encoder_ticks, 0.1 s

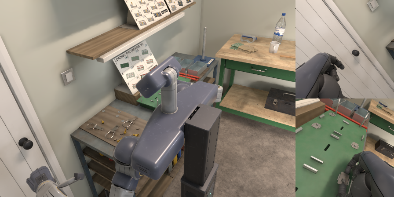R joints 100 76 -94 96 38 -74 97, 379 -604 69, 24 1 -97, 1 -100 0, 15, tips 18 26 107, 18 66 109, 7 45 63, -10 42 56, -22 41 51. L joints 98 55 -23 111 97 -98 -18, 329 429 312, 46 -12 -88, -85 23 -48, 51, tips 15 -2 124, 14 -92 125, 6 -44 74, -10 -40 66, -21 -39 59. Torso joints 575. Base. Camera -333 617 1038, 50 -66 -57, -82 -56 -7
3181,2915,978,3136,2485,1201,3151,15,18,26,107,18,66,109,7,45,63,-10,42,56,-22,41,51,3159,2677,1791,3315,3147,932,1839,51,15,-2,124,14,-92,125,6,-44,74,-10,-40,66,-21,-39,59,575,0,0,2048

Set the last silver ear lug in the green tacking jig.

3181,2915,979,3136,2485,1201,3151,16,18,24,107,18,68,109,7,45,63,-10,43,56,-21,41,51,3159,2677,1791,3315,3147,932,1838,51,15,-1,124,14,-92,125,6,-44,74,-10,-40,66,-21,-39,59,575,0,0,2048
